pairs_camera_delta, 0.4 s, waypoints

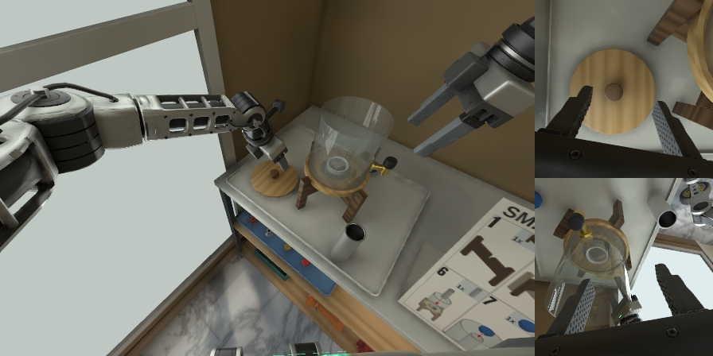R 256 -76 363, -32 51 80, -26 77 -59, 70. L 23 -56 623, 31 37 87, 63 61 -48, 70. Base. Head -3 52. Camera 1332, 0 -62 -78

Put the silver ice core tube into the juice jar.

R: position x=-55 y=+74 z=-15 rotation rx=+0.3 ry=-10.1 rz=-21.4 | L: position x=-1 y=+29 z=+36 rotation rx=+0.6 ry=+2.5 rz=+2.1 | base forward=+0 left=+0 turn_left=+0.0 | head pan=+0.0 tilt=-0.2
